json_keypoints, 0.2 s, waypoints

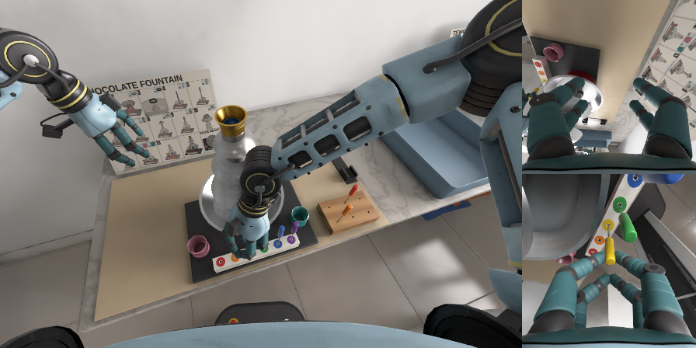R 277 34 154, -25 21 -94, -71 -70 3, 6, tips 18 -10 131, 19 12 131, -19 6 130, -19 -4 130. L 483 280 279, 11 -23 -97, 91 42 0, 65, tips 18 40 131, 19 -41 131, -19 -40 131, -19 40 131. Base. Head -3 54. Camera 127 -2 638, 59 -3 -81, -5 -100 0
{"right": {"points": [306.7, 8.3, 267.0, 285.7, 43.1, 153.3, 267.4, 25.0, 154.1], "thumb": [18.4, -9.7, 130.6], "index": [18.6, 12.3, 131.4], "middle": [-18.6, 6.4, 130.3], "ring": [-18.6, -4.3, 130.1]}, "left": {"points": [470.4, 308.2, 394.8, 521.7, 297.8, 278.8, 444.9, 262.3, 278.9], "thumb": [18.3, 40.2, 131.1], "index": [18.6, -40.6, 131.2], "middle": [-18.6, -39.6, 130.9], "ring": [-18.6, 39.5, 130.7]}, "base": [0.0, 0.0, 0.000], "head": [-0.047, 0.941]}

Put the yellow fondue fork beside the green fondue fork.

{"right": {"points": [306.7, 8.3, 267.2, 283.7, 41.1, 153.6, 269.4, 27.1, 154.2], "thumb": [18.4, -7.7, 129.6], "index": [18.6, 7.8, 129.4], "middle": [-18.6, 2.9, 128.3], "ring": [-18.6, -0.8, 128.1]}, "left": {"points": [470.6, 308.0, 394.9, 521.6, 297.8, 278.8, 444.9, 262.2, 279.0], "thumb": [18.3, 40.0, 131.1], "index": [18.6, -40.7, 131.3], "middle": [-18.6, -39.8, 130.9], "ring": [-18.6, 39.7, 130.7]}, "base": [0.1, 0.0, 0.000], "head": [-0.049, 0.941]}
